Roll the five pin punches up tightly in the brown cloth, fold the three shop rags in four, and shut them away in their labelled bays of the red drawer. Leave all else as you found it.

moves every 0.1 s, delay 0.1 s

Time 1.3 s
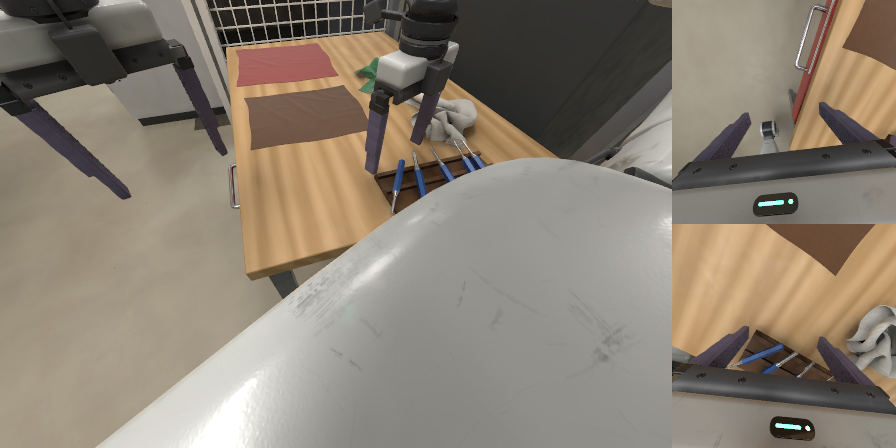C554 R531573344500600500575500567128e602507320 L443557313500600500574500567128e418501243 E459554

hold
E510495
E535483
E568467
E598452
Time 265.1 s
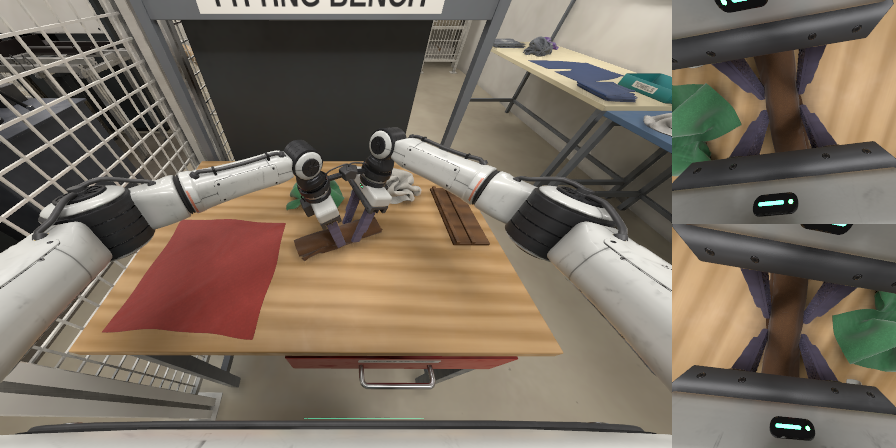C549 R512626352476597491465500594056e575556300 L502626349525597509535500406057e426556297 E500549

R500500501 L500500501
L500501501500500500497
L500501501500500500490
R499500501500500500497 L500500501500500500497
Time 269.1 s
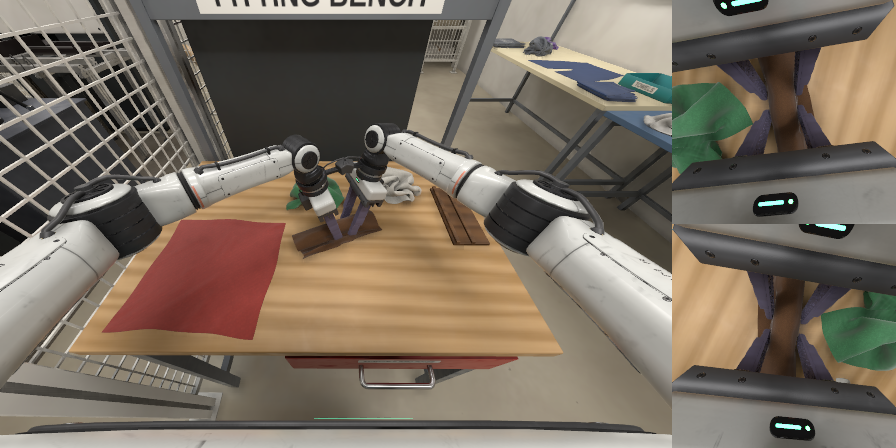C549 R510626358476597491465500594050e567555301 L500626354524597509535500406050e428555298 E500549

R499501503 L498500503
R499501504 L499500503
R499500503 L499500503
R499500503 L499500503500500500503
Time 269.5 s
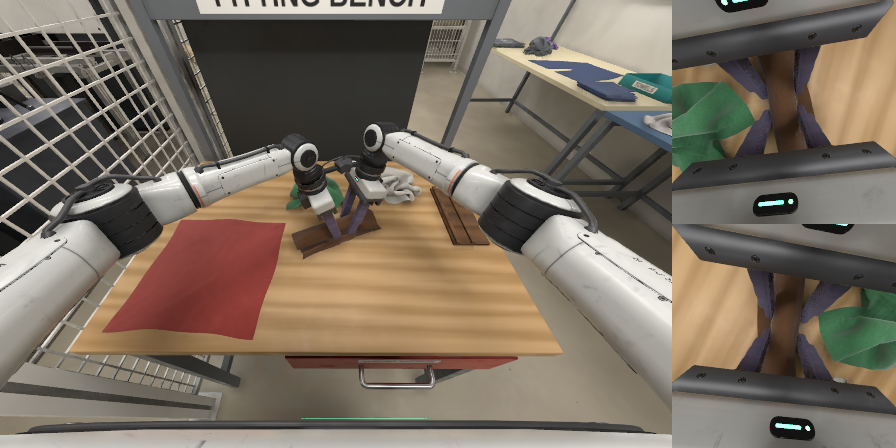C549 R510626359476597491465500594050e565554301 L500626355525597509535500406050e429555298 E500549

R498500503 L499500503
R499500503 L499500503
L500500502
hold
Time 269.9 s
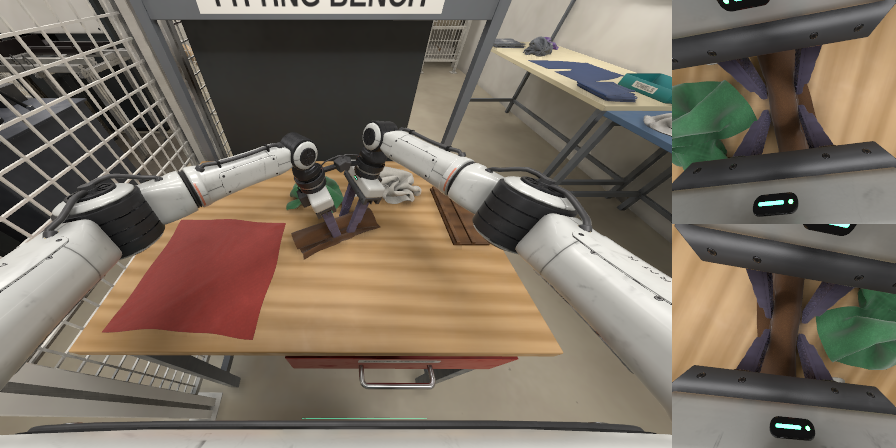C549 R510626360476597491465500594050e563554301 L499626356525597509535500406053e429555298 E500549

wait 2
L500500500500500500496
R499500501 L500500501
R499500501500500500496 L499500501500500500494
R499500501 L499500501
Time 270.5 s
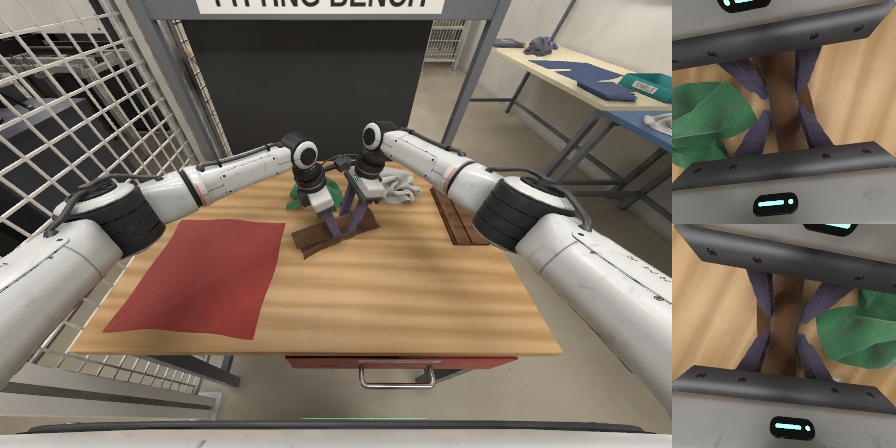C549 R509626360476597491465500594050e562554301 L499626357525597509535500406053e429555298 E500549

hold
R500500501 L500500501500500500497
hold
hold
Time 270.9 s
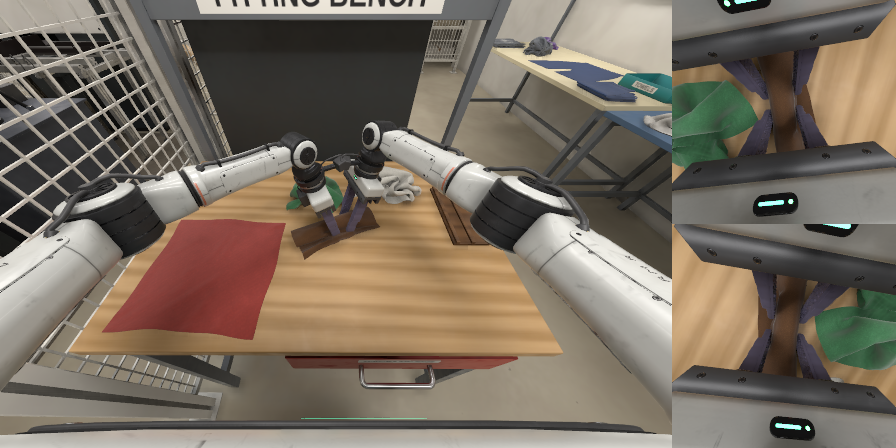C549 R509626361476597491465500594047e561554301 L499626357525597509535499406045e430555298 E500549

R500500500500500500497 L500500500501500500497
R500500501
hold
hold
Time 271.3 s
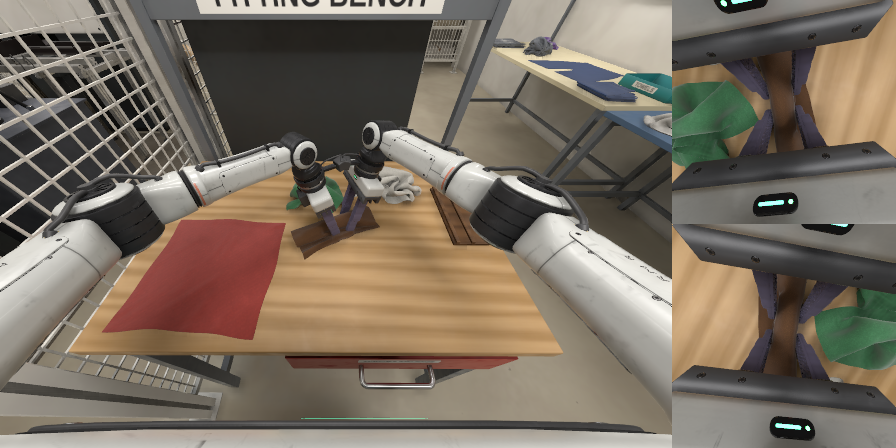C549 R509626361476597491465500594044e561554301 L499626357525596509535500406043e429555298 E500549

hold
R500500501500500500497 L500500501
hold
hold
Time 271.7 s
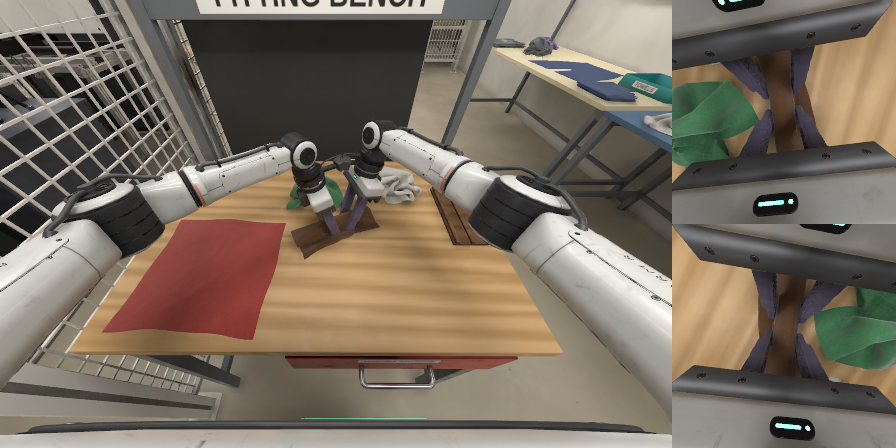C549 R509626361476597491465500594042e561553301 L499626357525596509535500406042e429555298 E500549

R499501501
R499501501500500500497 L500501501500500500497
hold
L500500501
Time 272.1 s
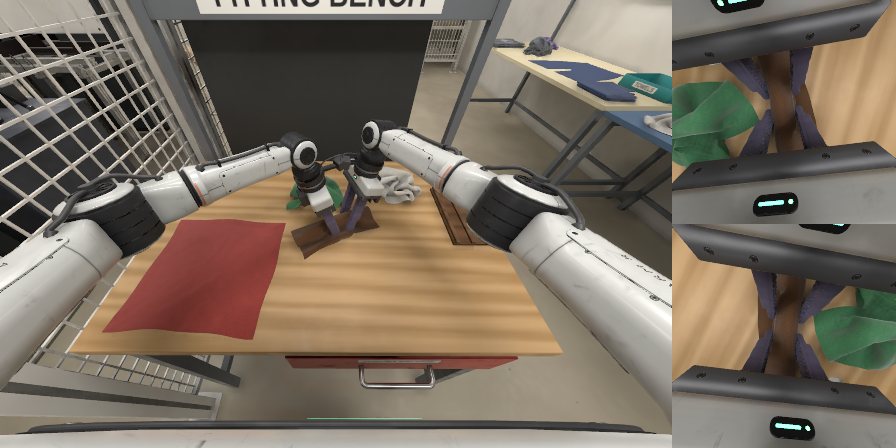C549 R509626361476597491465500594041e560553301 L499626357525596509535500406042e430555298 E500549

hold
hold
hold
R500500501500500500496 L500501500500500500496
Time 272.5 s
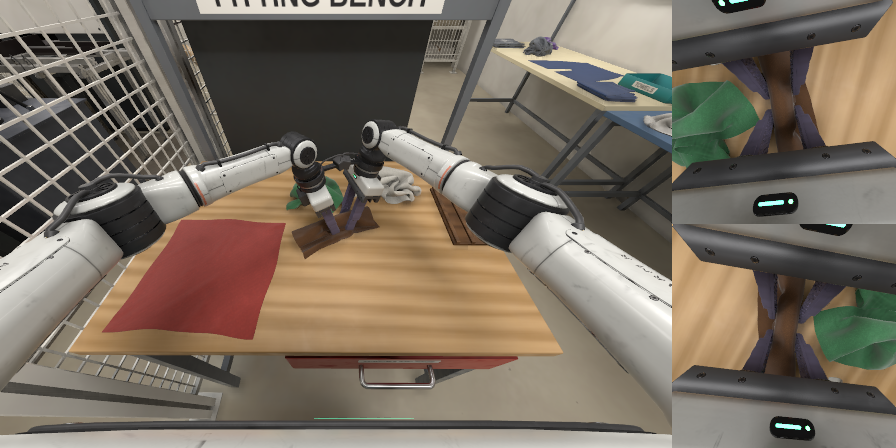C549 R509626361476597491465500594041e560553301 L499626357525596509535500406041e430555298 E500549

L500501501
hold
R500501501
hold
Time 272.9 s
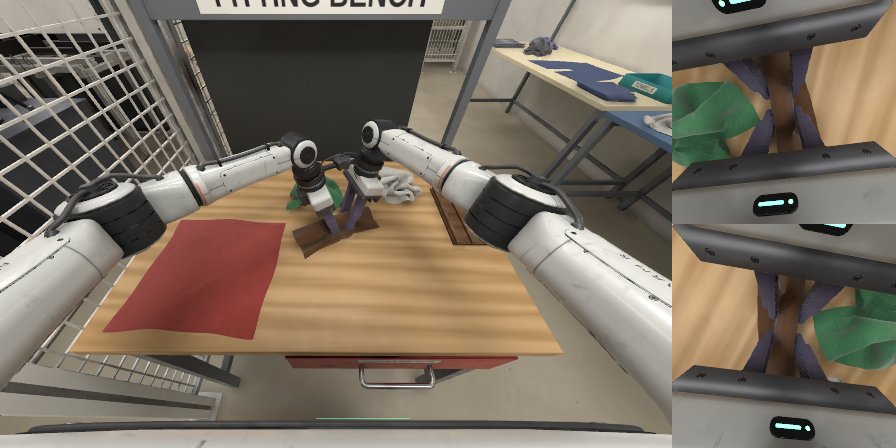C549 R509626361476597491465500594039e559553301 L499626358525596509535500406039e430555298 E500549

hold
R500500501500501500495 L500501500500500500495
hold
R499501501 L499501501
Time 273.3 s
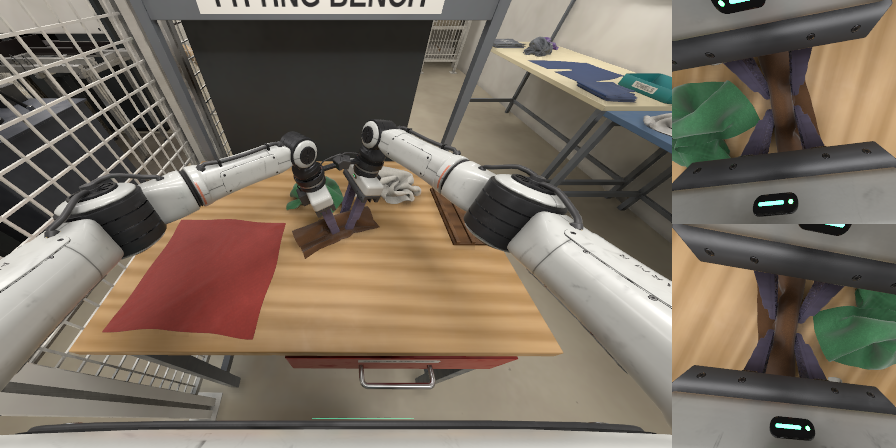C549 R509626361476597490465501594038e559553301 L499626358525596509535500406039e430555298 E500549

hold
hold
R500501501
hold
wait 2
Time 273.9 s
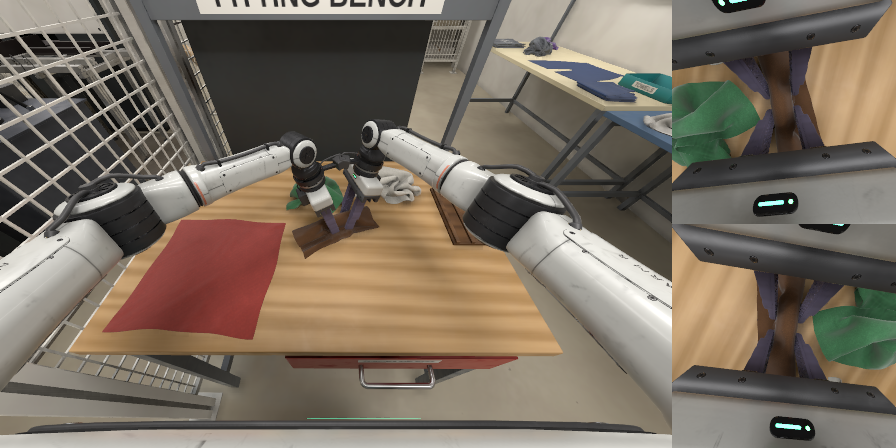C549 R509626362476597491465501594038e559553301 L499626358525596509535500406038e430555298 E500549

hold
R500501501500500500510
hold
R500500500501500500508
hold
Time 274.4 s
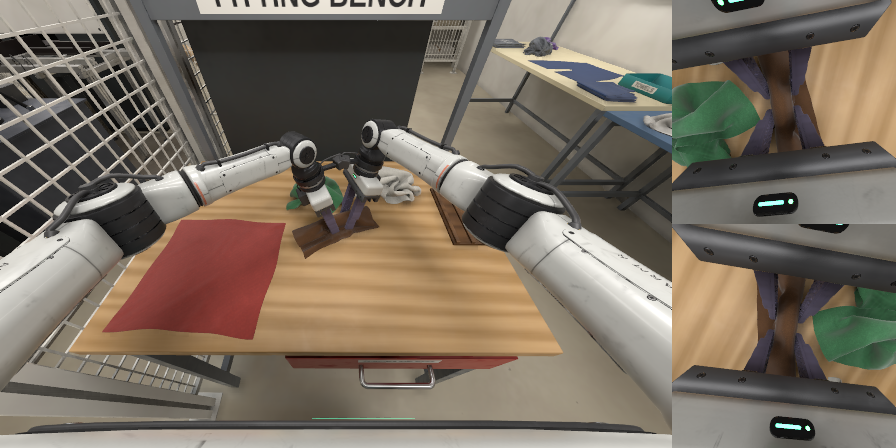C549 R509626362476597491465500594042e558553301 L499626358525596509535500406039e430555298 E500549

R501496499
R501488498
R502482498500500500497
R503481498
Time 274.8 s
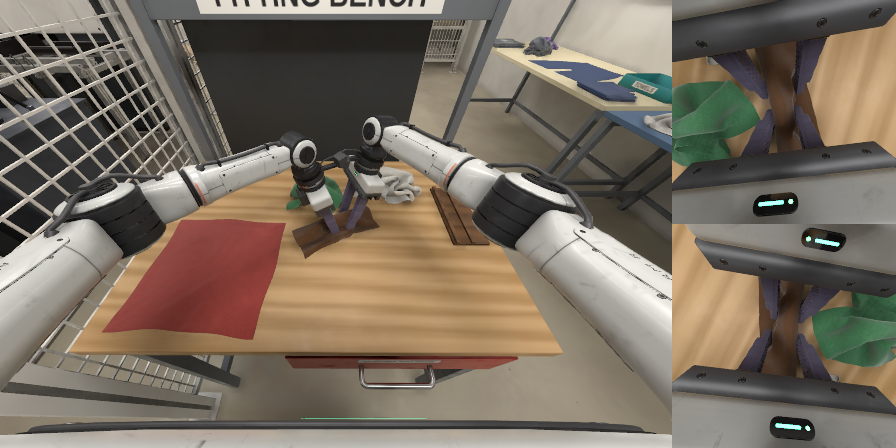C549 R509622361476597492465500594048e562553301 L499626358525596509535500406038e430555298 E500549

R509486496500500499500
R520495491501500495500
R528501488502500493479
R529504487502500492500e529500496
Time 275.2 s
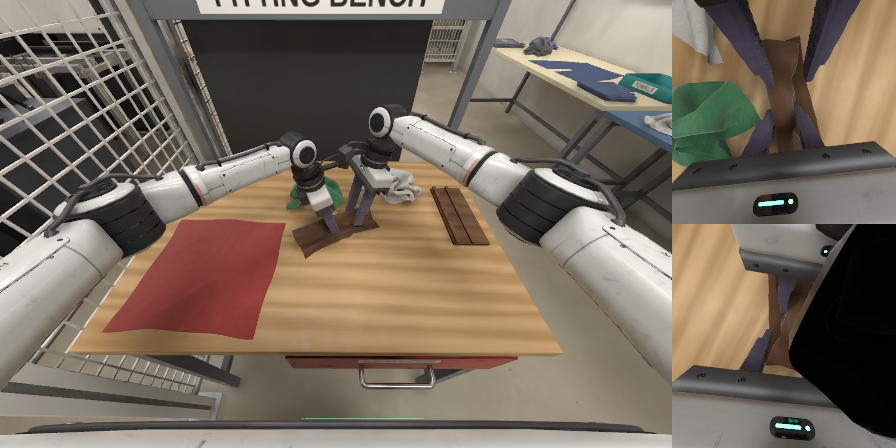C549 R516618358481598493466499594035e570551302 L499626358525596509535500406038e430555298 E500549

R529504487502500492489e527496496
R529503488502500492500e526497494
R523504491501500494496
R510508495500499497500
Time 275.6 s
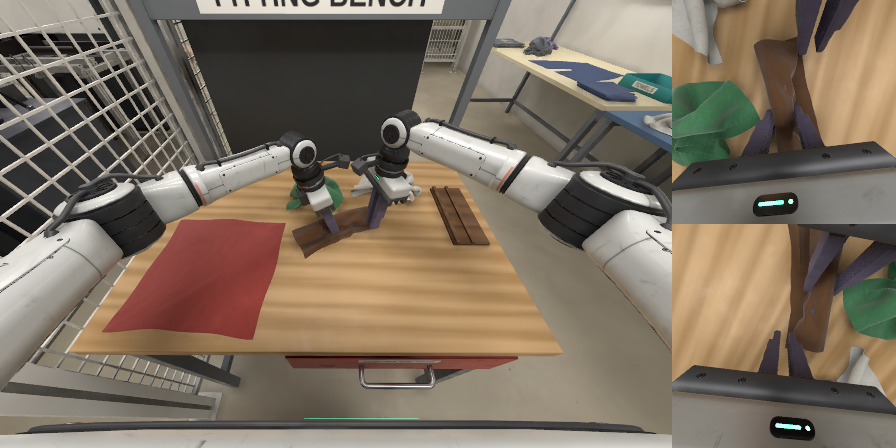C549 R528619353492600498466499594010e583550299 L499626358525596509535500406038e430555298 E500549

R502511499500499499497
R500511500500500499500
R500511500500500499495
R499511500
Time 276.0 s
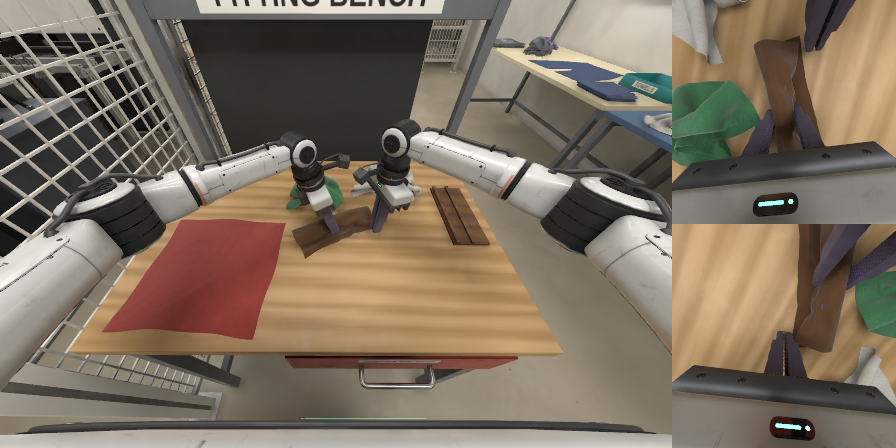C549 R530623352495600498465500594000e584552299 L499626358525596509535500406038e430555298 E500549

R499508503
R498504507
R496501509
R496500510
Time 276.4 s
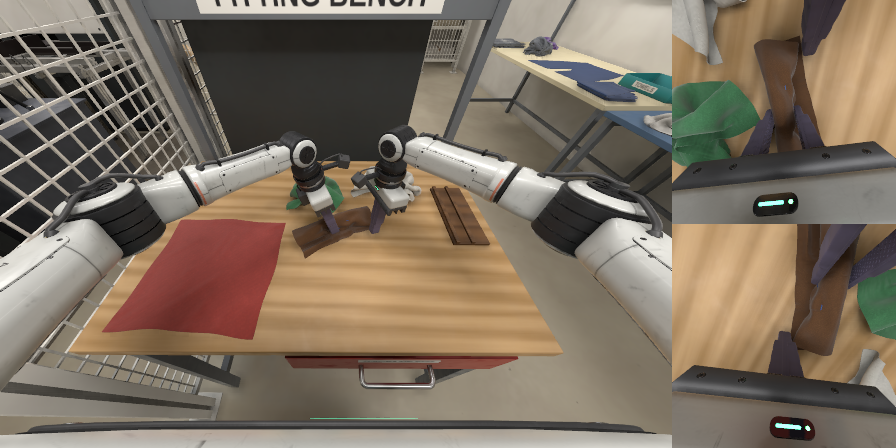C549 R529626354495600498465500594000e582554299 L499626358525596509535500406038e430555298 E500549

R496500510
R497500510
R497500507
R499501504
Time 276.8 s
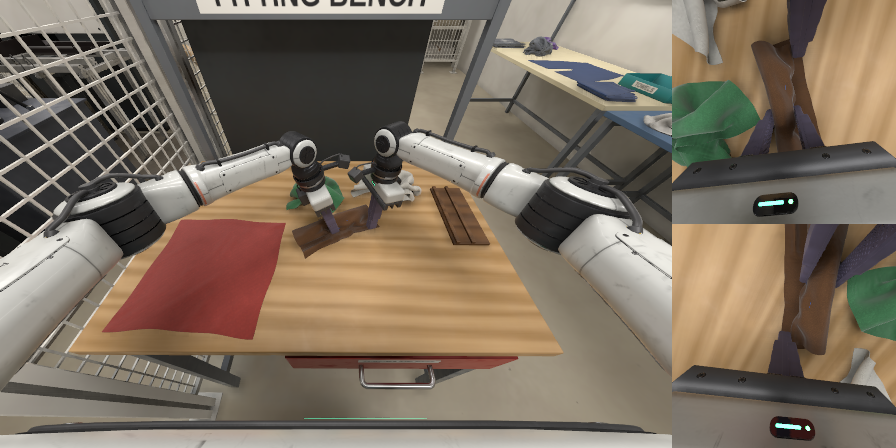C549 R528626358495600498465500594000e577553300 L499626358525596509535500406038e430555298 E500549

R500502502
R500503500
hold
hold
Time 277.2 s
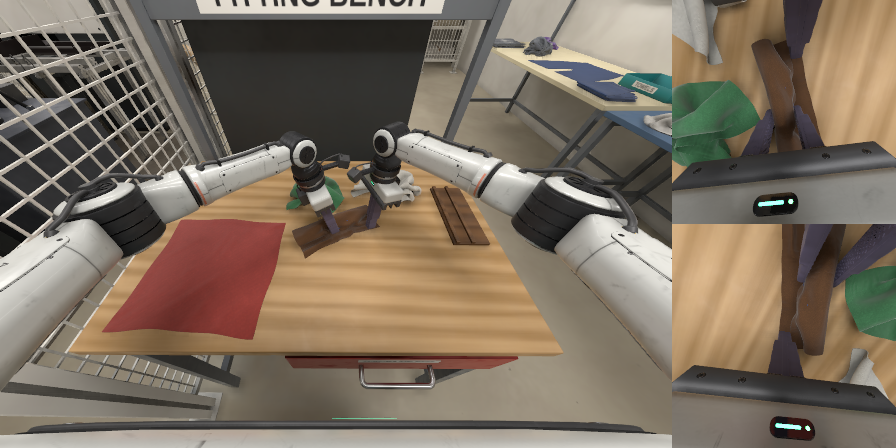C549 R527627359495600498465500594000e576553300 L499626358525596509535500406038e430555298 E500549

R501502498
R502502495
R502502493
R502502492
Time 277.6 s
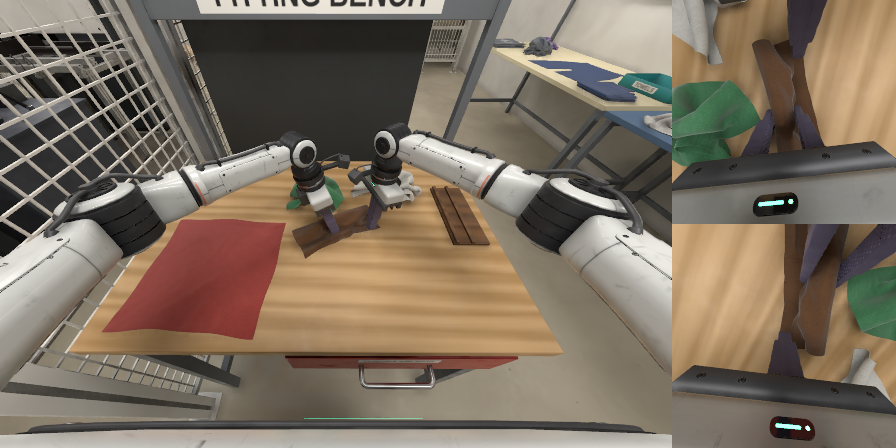C549 R528627358495600498465500594000e577553300 L499626358525596509535500406038e430555298 E500549

R503502492
R503502492
R503502492
R503502492
